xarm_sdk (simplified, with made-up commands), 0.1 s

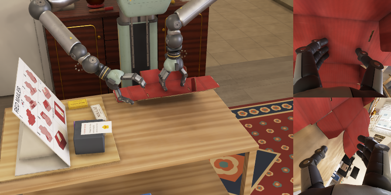R 595 -170 74, 43 75 -49, -1 55 83, 79, tips 0 -49 145, 23 48 147, 0 47 146, -23 48 146. L 477 37 20, 0 -1 -100, -1 100 -1, 72, tips 0 46 145, 23 -44 146, 0 -44 146, -23 -44 146. Base. Camera 2059 -471 934, -84 20 -51, 24 97 -2
right.set_servo_cartesian([594.8, -170.3, 74.3, 120.6, 14.4, 158.5])
right.set_gripper_position(533)
right.move_thumb(0.0, -49.4, 144.7)
right.move_index(23.0, 47.7, 146.8)
right.move_middle(0.0, 47.4, 146.4)
right.move_ring(-23.0, 47.9, 146.4)
left.set_servo_cartesian([477.3, 37.2, 20.0, -179.6, 0.0, -179.3])
left.set_gripper_position(485)
left.move_thumb(0.0, 45.5, 145.1)
left.move_index(23.0, -44.2, 146.3)
left.move_middle(0.0, -44.1, 146.4)
left.move_ring(-23.0, -44.3, 146.4)
base.move(0.0, 0.0, 0.0)

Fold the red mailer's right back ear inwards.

right.set_servo_cartesian([609.5, -149.5, 67.4, 120.7, 14.4, 158.4])
right.set_gripper_position(537)
right.move_thumb(0.0, -49.5, 144.4)
right.move_index(23.0, 47.9, 146.8)
right.move_middle(0.0, 47.7, 146.4)
right.move_ring(-23.0, 48.2, 146.4)
left.set_servo_cartesian([477.1, 36.8, 9.7, -179.9, -0.2, -179.2])
left.set_gripper_position(491)
left.move_thumb(0.0, 43.1, 144.9)
left.move_index(23.0, -47.5, 147.3)
left.move_middle(0.0, -46.9, 146.7)
left.move_ring(-23.0, -45.7, 147.4)
